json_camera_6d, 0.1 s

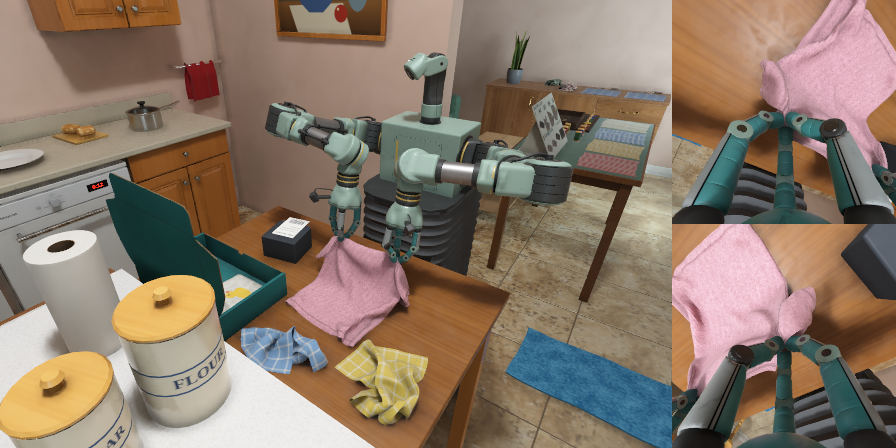R 16 32 1110, -9 92 37, 21 -35 91, 2, tips 0 -7 148, 8 5 147, -9 6 148. L 160 85 1015, -9 92 38, -89 10 -45, 2, tips 0 10 146, 7 -4 146, -9 -3 146. Base. Camera 710, -1 -87 -50
{"right": {"position": [0.016, 0.032, 1.110], "rotation": [-0.972, -0.165, 0.165, 0.214, -0.348, 0.913], "gripper": 0.002, "thumb": [0.000, -0.007, 0.148], "index": [0.008, 0.005, 0.147], "middle": [-0.009, 0.006, 0.148]}, "left": {"position": [0.160, 0.085, 1.015], "rotation": [0.456, 0.376, -0.807, -0.886, 0.101, -0.453], "gripper": 0.002, "thumb": [0.000, 0.010, 0.146], "index": [0.007, -0.004, 0.146], "middle": [-0.009, -0.003, 0.146]}, "base": [0.000, 0.000, 0.000]}

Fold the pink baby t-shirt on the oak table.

{"right": {"position": [0.033, 0.039, 1.138], "rotation": [-0.978, -0.139, 0.158, 0.200, -0.387, 0.900], "gripper": 0.045, "thumb": [0.000, 0.026, 0.123], "index": [-0.029, -0.017, 0.112], "middle": [0.028, -0.016, 0.112]}, "left": {"position": [0.177, 0.091, 1.042], "rotation": [0.447, 0.392, -0.804, -0.892, 0.128, -0.433], "gripper": 0.037, "thumb": [0.000, -0.019, 0.126], "index": [-0.027, 0.016, 0.113], "middle": [0.026, 0.015, 0.114]}, "base": [0.000, 0.000, 0.000]}
